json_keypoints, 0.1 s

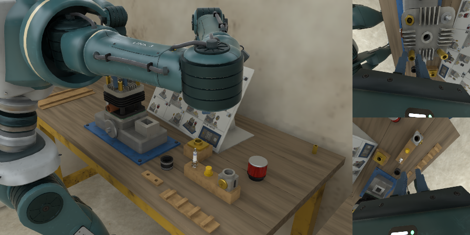R 322 -331 263, 1 0 -100, -60 -80 0, 22. L 311 31 226, -1 0 -100, 96 -27 0, 21. Base. Camera -237 -821 619, 61 65 -46, 73 -69 0
{"right": {"points": [321.1, -330.6, 382.6, 334.7, -314.2, 262.7, 309.7, -347.7, 262.5]}, "left": {"points": [312.2, 31.8, 346.0, 331.3, 25.6, 225.9, 291.6, 37.0, 226.1]}, "base": [0.0, 0.0, 0.000]}

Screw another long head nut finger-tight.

{"right": {"points": [321.2, -330.7, 382.7, 334.8, -314.3, 262.7, 309.8, -347.8, 262.6]}, "left": {"points": [313.0, 31.5, 346.2, 331.8, 36.1, 226.0, 291.7, 26.4, 226.4]}}
